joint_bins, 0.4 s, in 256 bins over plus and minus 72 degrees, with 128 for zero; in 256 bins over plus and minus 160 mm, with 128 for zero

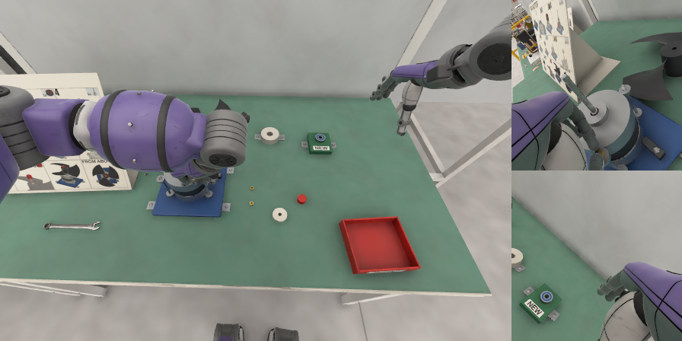R joints 101 66 -88 105 69 -56 33, 528 -265 209, 0 0 -100, 97 23 0, 96, tips 15 -12 123, 21 106 124, 4 106 125, -13 107 122. L joints 88 36 -97 119 56 -114 163, 385 156 93, 4 -6 -100, -21 -98 5, 0, tips 17 -34 106, 19 -55 108, 6 -44 63, -10 -42 56. Torso joints 503. Base. Head 4 55. Camera 115 5 537, 57 4 -82, 8 -100 0

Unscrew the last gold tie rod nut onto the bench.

128 128 128 128 128 128 128 255 128 128 128 128 128 128 128 128 128 128 128 128 128 128 128 128 128 128 128 2 128 134 130 127 123 130 128 128 128 128 128 128 128 128 128 128 128 128
